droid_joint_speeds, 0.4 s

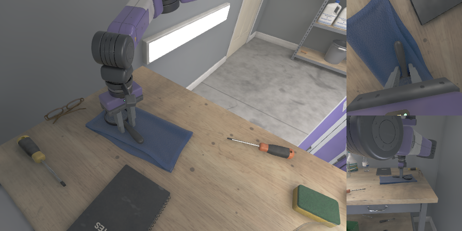R joints -47 78 -91 69 -101 84 -53, 414 618 22, 0 0 -100, 17 99 0, 30. Torso joints 487. Camera 81 865 499, 37 -58 -72, -79 -60 8

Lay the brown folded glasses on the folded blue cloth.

[0.01, 0.00, 0.03, 0.02, -0.01, 0.04, 0.03, 0.70, 0.000]
